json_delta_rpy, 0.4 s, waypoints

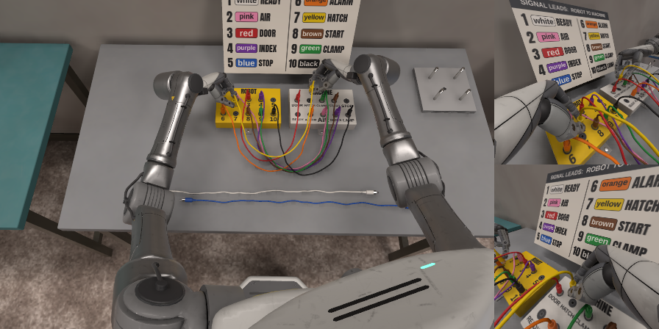R 792 -90 100, -19 56 -81, 94 33 0, 1, tips 16 38 135, 18 61 135, 7 48 68, -11 47 60. L 736 172 98, -19 -55 -81, -94 33 0, 1, tips 17 -38 134, 18 -62 136, 7 -49 67, -11 -47 60. Base. Camera 107 113 1040, 40 1 -92, 2 -100 0

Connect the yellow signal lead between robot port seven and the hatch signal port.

{"right": {"position": {"x": -9.6, "y": -0.9, "z": -13.2}, "rotation": {"roll": -0.3, "pitch": -0.1, "yaw": -0.2}, "grip": 0.00, "thumb": {"thumb_x": 2.0, "thumb_y": 16.1, "thumb_z": -5.0}, "index": {"index_x": 2.4, "index_y": -13.9, "index_z": -4.9}, "middle": {"middle_x": 0.0, "middle_y": 0.1, "middle_z": 0.0}, "ring": {"ring_x": 0.0, "ring_y": 0.1, "ring_z": 0.0}}, "left": {"position": {"x": -9.0, "y": -3.6, "z": -12.2}, "rotation": {"roll": -0.1, "pitch": -0.1, "yaw": 0.4}, "grip": 0.00, "thumb": {"thumb_x": 1.0, "thumb_y": -14.0, "thumb_z": -4.0}, "index": {"index_x": 1.7, "index_y": 15.0, "index_z": -5.0}, "middle": {"middle_x": -0.1, "middle_y": -0.2, "middle_z": 0.9}, "ring": {"ring_x": 0.0, "ring_y": 0.0, "ring_z": -0.1}}, "base": {"forward": 0.3, "left": -0.3, "turn_left": 0.1}}
